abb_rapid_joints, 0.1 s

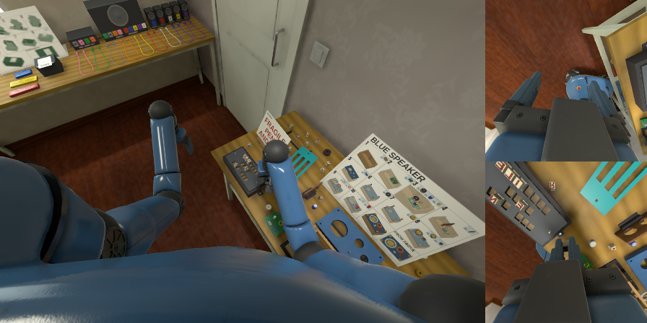R joints -28 9 109 -3 -114 16, 446 -31 884, 9 0 -100, 20 -98 2, 13. L joints 19 21 94 0 -114 -19, 521 368 887, 0 0 -100, 0 -100 0, 94. Torso joints 676. Base. Camera 97 11 1586, 50 9 -86, 17 -98 0
T_ROB_R: MoveAbsJ [-28.0,9.3,109.1,-2.5,-113.9,15.5], vmax, fine, tool0;
T_ROB_R: g_MoveTo 13.2;
T_ROB_L: MoveAbsJ [19.0,20.5,93.7,-0.1,-114.2,-19.1], vmax, fine, tool0;
T_ROB_L: g_MoveTo 94.0;
Set_torso [676.1];
Set_base [0.0,0.0,0.0];

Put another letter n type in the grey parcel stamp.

T_ROB_R: MoveAbsJ [-32.0,19.6,94.6,-4.3,-113.7,3.7], vmax, fine, tool0;
T_ROB_R: g_MoveTo 11.2;
T_ROB_L: MoveAbsJ [19.1,20.5,93.7,0.0,-114.2,-19.1], vmax, fine, tool0;
